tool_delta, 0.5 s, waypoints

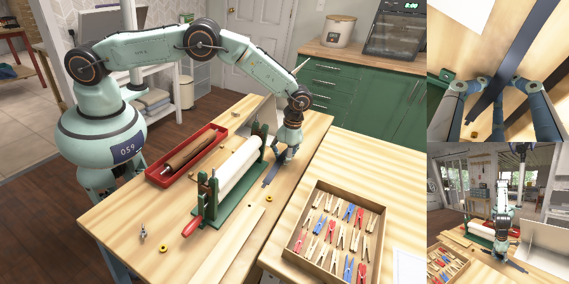R 278 580 706, 0 100 0, 82 0 -57, 21, tips 0 -20 146, 15 9 146, -16 10 146. Base. Camera 598, 1 58 81, 100 -2 0

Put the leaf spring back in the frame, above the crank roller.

R496499446500501500497t500502499i499499500m501499500 B500500500
